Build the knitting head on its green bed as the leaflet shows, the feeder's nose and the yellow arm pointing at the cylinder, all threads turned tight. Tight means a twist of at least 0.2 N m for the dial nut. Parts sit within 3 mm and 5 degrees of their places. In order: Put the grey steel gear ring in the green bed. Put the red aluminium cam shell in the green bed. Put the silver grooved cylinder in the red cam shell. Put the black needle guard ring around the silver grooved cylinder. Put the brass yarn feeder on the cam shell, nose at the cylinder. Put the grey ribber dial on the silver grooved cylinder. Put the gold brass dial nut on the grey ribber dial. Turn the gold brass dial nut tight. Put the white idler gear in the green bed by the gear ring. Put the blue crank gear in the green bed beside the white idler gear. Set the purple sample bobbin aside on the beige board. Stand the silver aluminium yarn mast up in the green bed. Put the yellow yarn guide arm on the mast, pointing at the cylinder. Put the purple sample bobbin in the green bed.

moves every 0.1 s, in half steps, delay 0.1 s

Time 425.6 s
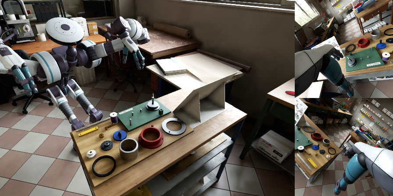C533 R368589408500600501579500438119t521486652i530630654m506630655e243574448 L473609514500600500421500562119t521514652i530370654m506370654e488595633

hold
R500496500 L500494500e505510493
R499482501e499488499 L499482501e511520479
R499466501e497472500 L499466501e511520471
R499452501e497458503 L499454501e510510466
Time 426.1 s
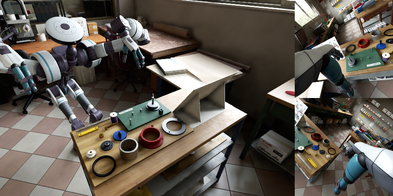C533 R368586408500600501579500438119t521486652i530630654m506630655e242571448 L473606514500600499422500562119t521514652i530370654m506370654e489598630

R499444501499500499500e500448506 L499444501e507502463
R499442501e500446506 L497444500e504494466
R500450500e500450506 L499450499e501486475
R500458500e500456503 L500458497e501484480
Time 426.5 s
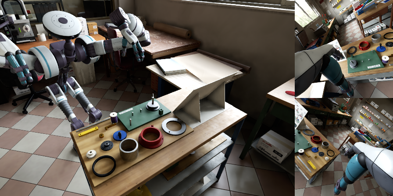C533 R368574408501600500579499438119t521486652i530630654m506630655e242560449 L472594514500600499422500562119t521514652i530370654m506370654e490597624

R500460500e500456503 L501460499e499484484
R500456500e500454503 L501458499e498482483
R500454500e501452504 L500456500e498484480
R500458500e501456501 L500460500e498486480
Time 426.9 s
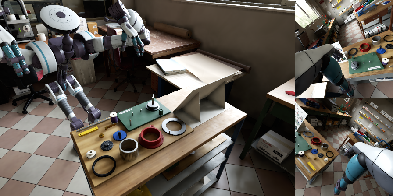C533 R368566408501600500579500438119t521486652i530630654m506630655e242551450 L473585514500600499422500562119t521514652i530370654m506370654e490593620

R501462499e501456501 L500462500e499488479
R503472497501500501500e500460500 L501470499e498494477
R503482497e500470497 L503484497e498508477
R503496497 Le499514482
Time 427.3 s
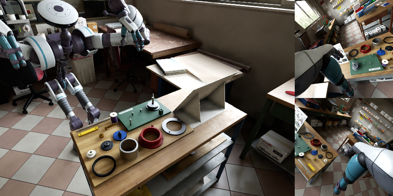C533 R368559408500600501579500438119t521486652i530630654m506630655e243543450 L473579514500600499421500562119t521514652i530370654m506370654e489593616

hold
hold
hold
hold
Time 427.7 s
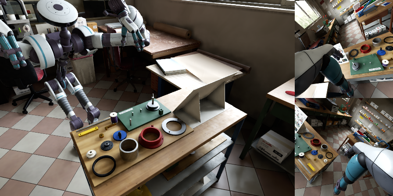C533 R368560408500600501579501438119t521486652i530630654m506630655e243543450 L473579514500600500421500562119t521514652i530370654m506370654e490594615

hold
R500500500 L500500500 B501503498
B503507496
B504511493
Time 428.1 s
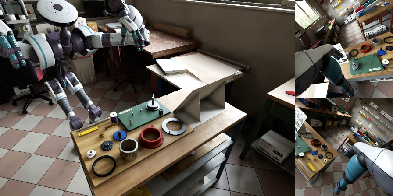C533 R368560408500600501578500438119t521486652i530630654m506630655e243543451 L473579513500600500422500562119t521514652i530370654m506370654e491594614

B506514491
B507518489
B509522486
B510525484
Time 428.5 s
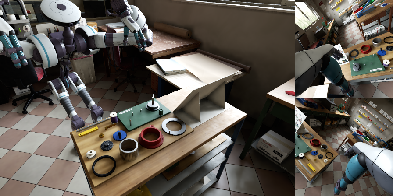C533 R369560411500600501577500436119t521486652i530630654m506630655e245543457 L478579513500600500424500565119t521514652i530370654m506370654e498594613

B512528482
B513530481
B513533479
B514535478
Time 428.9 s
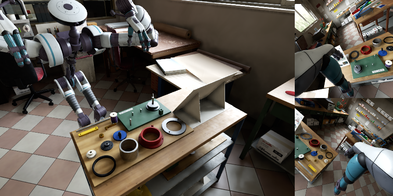C533 R371560415500600501573500432119t521486652i530630654m506630655e250543468 L485579511500600500427500569119t521514652i530370654m506370654e510594610

B515537477
B516538476
B517540475
B517541474
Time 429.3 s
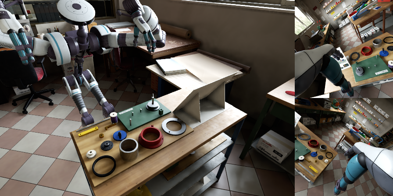C533 R374559420500600501568500427119t521486652i530630654m506630655e256543481 L494579508500600500432500574119t521514652i530370654m506370654e526594605

B517541474
B517541474
B517541474
B517540474
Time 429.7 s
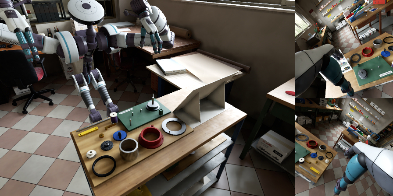C533 R377559425500600501563500422119t521486652i530630654m506630655e264543495 L504579504500600500438500578119t521514652i530370654m506370654e543594598

B517539475
B516538476
B515536477
B514534479
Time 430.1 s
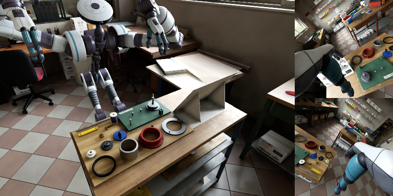C533 R381560430500600501557500418119t521486652i530630654m506630655e273543507 L512580500500600500444500583119t521514652i530370654m506370654e558594591

B513531480
B512529482
B511526483
B509524485
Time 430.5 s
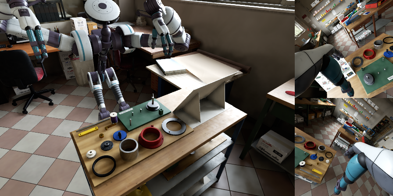C533 R384559433500600501552500415119t521486652i530630654m506630655e280543516 L519579496500600500448500585119t521514652i530370654m506370654e569594585

B508520487
B506516490
B505512492
B504509495
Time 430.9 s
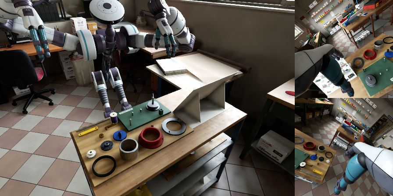C533 R385559435500600500550500413119t521486652i530630654m506630655e284543521 L522579494500600500451500587119t521514652i530370654m506370654e575594581

B502505497
hold
hold
hold
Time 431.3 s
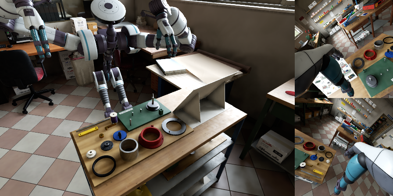C533 R386560436500600501549500413119t521486652i530630654m506630655e285543522 L523579493500600500451500587119t521514652i530370654m506370654e576594580

hold
hold
hold
Rm500499500
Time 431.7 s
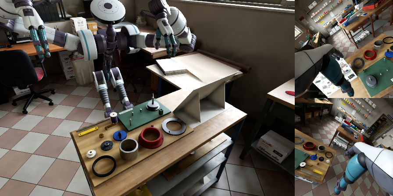C533 R385560435500600501549500413119t521486652i530630654m506630655e285543522 L523579493500600500451500587119t521514652i530370654m506370654e576594580

Ri498500500m500485501
Ri495500500m500447484
Ri493500499m502431455
Ri494500499m503448446
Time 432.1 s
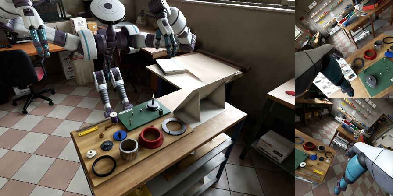C533 R385560436500600501549500413095t521486652i525629653m506575636e285543522 L523579493500600500451500587119t521514652i530370654m506370654e576594580

Rm502479462
hold
Rm500499492
hold
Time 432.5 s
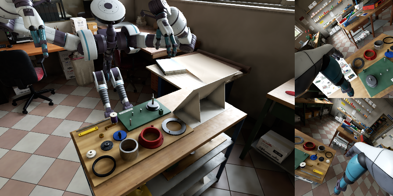C533 R385560436500600501549500413085t521486652i522629653m508554597e285543522 L523579493500600500451500587119t521514652i530370654m506370654e576594580

R502502501t500502501i500491502m500500496 L504500506e504494511
R511506501t500505501i500487502 L518500528e520480551
R523510502t500509501i500486501 L535500553e533462595
R539516507t500511501i500489500 L551498581e541452636
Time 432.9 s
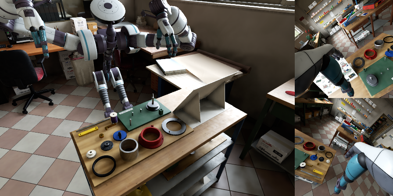C533 R387561435500600501549501413074t521490653i522616655m508554593e286542522 L526580498500600500451500587119t522514652i530370654m506370654e580590589

R552520511t500511501i500490500 L560498598e535450659
R557524511i500490497 L564498604e528470663
R558528507t500504499i501489492 L562502604e520502643
R559526505t500506499i502490486 L562498599e512516631
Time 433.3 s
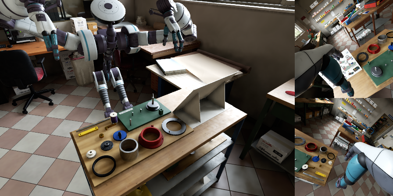C533 R398565437500600501549500413055t522502654i522601651m508554593e291537520 L538579518500600499451501587119t521514652i530370654m506370654e586584620

R560530503t500509499i502491484 L563500597
R559530505t500509498i501497492 L564500600
R560528508t501509492i501497495 L561500601
R559528510t502510485i501497499 L561500601
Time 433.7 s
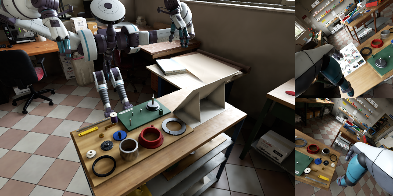C533 R410572438500600501549501413039t522514651i524593636m508554593e298530517 L551579538500600499451501587119t521514652i530370654m506370654e586589646

R560526508t502511483 L561500601
R559528505t500508490 L561500601
R559528505t499503502i500495498m500500498 L562500599
R557526506t500499499i500500499m501500500 L562500599
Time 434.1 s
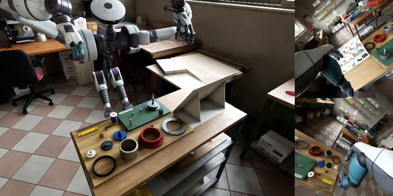C533 R423577440500600501549501413026t523525637i525589635m508554592e307524514 L564580559500600499451501587119t521514652i530370654m506370654e580592671

R550522506t501501496i500501500m500500501 L559500596
R538518504t501502495m500500501 L550500583
R525512503t500501501i500497500m500500499 L537498559
R511508501t500499500i499500500m500500499 L518498528
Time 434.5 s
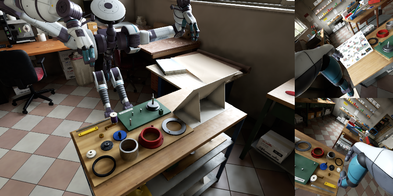C533 R431581441500600501549501413025t524526634i525589635m508554593e313520512 L574579576500600499451501587119t521514652i530370654m506370654e571594690

Rt500501499i500501500m500500501 L504500506
Rm500500501
hold
hold
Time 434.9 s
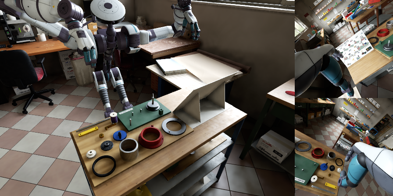C533 R431581440500600501549501413024t524527633i525590635m508554593e313520512 L575579576500600499451500587119t521514652i530370654m506370654e570594691

R497498501
R495498497
R487498494501502498500 L500500500
R482496492
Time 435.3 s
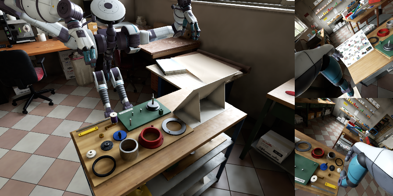C533 R430581440500600501549500413024t524527633i525590635m508554593e313521512 L575579577500600499451500587119t521514652i530370654m506370654e570594691

R476496491500504496500
R470496488500504496500e477510511
R466496489500506496500e475510515
R460492486500506496500e471514515
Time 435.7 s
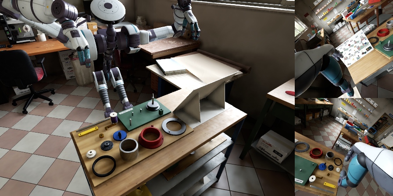C533 R425580438504600501546499411024t524527633i525590635m508554593e308523514 L575579577500600499451500587119t521514652i530370654m506370654e570594691

R457494484501506494500e466522513
R451496482501508494500e463524514
R447500482501508494500e460528515
R444500483502508492500e458532516
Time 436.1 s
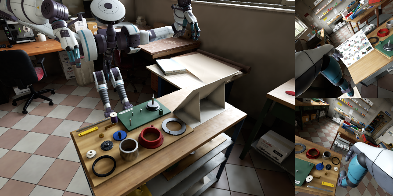C533 R415579435508600501541497409024t524527633i525590635m508554593e300529517 L575579577500600499451500587119t521514652i530370654m506370654e570594691

R444502483502508492500e456536515
R441504484502508492500e456540515
R440508483502508490500e454546514
R440512483505506489500e454550514
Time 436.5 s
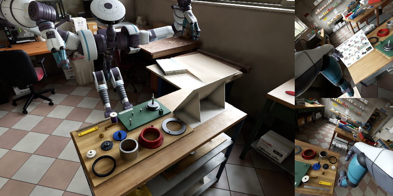C533 R404580431515599502536496407024t524527633i525590635m508554593e290537520 L575579577500600499451500587119t521514652i530370654m506370654e570594691

R441518484505506489500e456556510
R445522486505506489500e458558509
R451526486506506487500e459562508
R455528488506504487500e463566505
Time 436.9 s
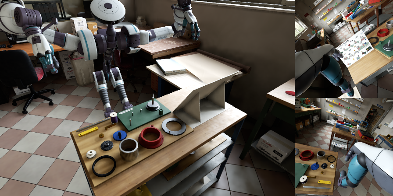C533 R393584428525597504532496405024t524527633i525590635m508554593e281550522 L575579577500600499451501587119t521514652i530370654m506370654e570594691

R461534489506504487500e464572501
R467538489506502487500e467576500
R476542489507500485500e474578495
R484544491507500485500e481580489
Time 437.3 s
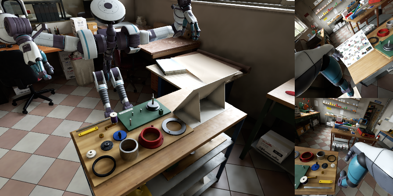C533 R386591426535593508530497405024t524527633i525590635m508554593e275566522 L575579577500600499451500587119t521514652i530370654m506370654e570594691

R495546491507498485500e485584484
R507548494509496486500e492582479
R516548494508492488500e499582473
R524548496505490489500e504580471
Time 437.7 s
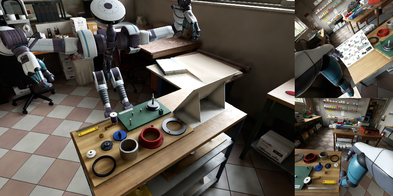C533 R388601425544589514533499406024t524527633i525590635m508554593e273583518 L575579577500600499451501587119t521514652i530370654m506370654e570594691

R533548495505490489500e512582464
R541544497505488489500
R548542496503486493500e525576456
R554540497503484495500e531570453
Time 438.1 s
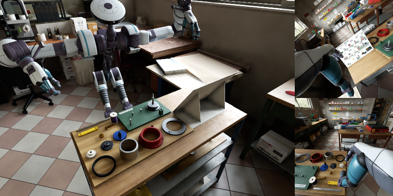C533 R396610425548585521541499409024t524527633i525590635m508554593e276599510 L575579577500600499451500587119t521514652i530370654m506370654e570594691

R563536496500484496500e539562450
R569532499499482497500e544552448
R574528501496480498500e546546448
R576524502496480500500e550540448
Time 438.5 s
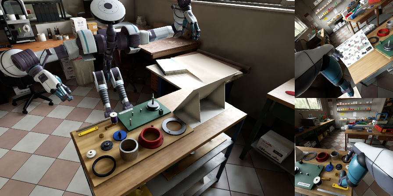C533 R409616425547584526552497415024t524527633i525590635m508554593e284610500 L575579577500600499451500587119t521514652i530370654m506370654e570594691

R580522504494480499500e552532449
R583516507493478501500e557524447
R585514511492478503500e559520448
R586508513491478505500e561514449
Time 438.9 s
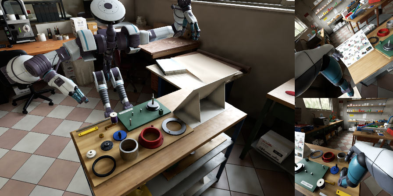C533 R426620426542586529565494424024t524527633i525590635m508554593e296616489 L575579577500600500451500587119t521514652i530370654m506370654e570594691

R587506516491478505500e563504450
R586502518489476506500e565498451
R586498520489478506500e566492453
R584496523489478506500e564488457
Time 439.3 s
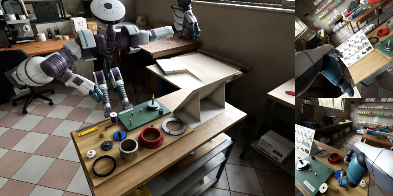C533 R443621430533590529577493436024t524527633i525590635m508554593e310616478 L575579577500600500451500587119t521514652i530370654m506370654e570594691

R581494524486478507500e562486460
R577494524486480507500e561478462
R574492525488480508500e560476466
R570490526487480509500e559470468
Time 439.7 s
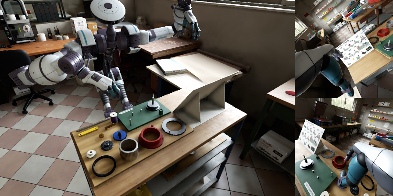C533 R459620434524594525586492449024t524527633i525590635m508554593e322612470 L575580577500600500451500587119t521514652i530370654m506370654e570594691

R565488526485482509500e557468471
R560490523485484509500e553468476
R555488523485484509500e554468479
R551490523487484509500e553468480
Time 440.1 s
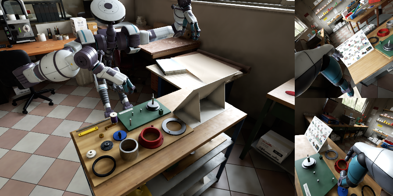C533 R471618439515597518592493461024t524527633i525590635m508554593e334605465 L575579577500600500451500587119t521514652i530370654m506370654e570594691

R547492522488486508500e542466484
R544492520488488508500e542466486
R538490518488488508500e538468489
R535488516488488508500e537468491
